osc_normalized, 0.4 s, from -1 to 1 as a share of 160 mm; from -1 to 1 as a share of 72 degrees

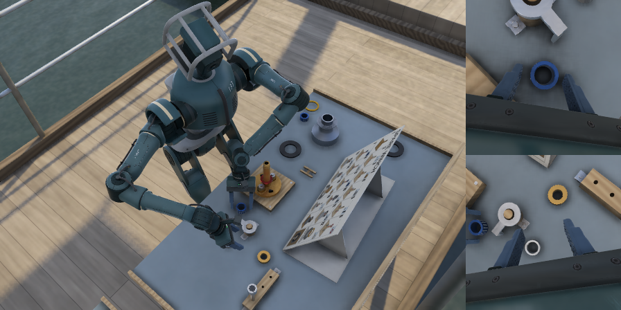R 518 -289 118, 25 43 -87, 86 -51 0, 61. L 383 -151 22, 34 -36 -87, -73 -69 0, 63. Base. Camera 1083 -711 1458, -50 39 -78, 67 74 -7

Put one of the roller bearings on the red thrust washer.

[0.000, 0.000, 0.000, 0.000, 0.000, 0.000, -0.12, 0.002, -0.007, -0.008, 0.000, 0.000, 0.000, 0.43, 0.000, 0.000, 0.000]
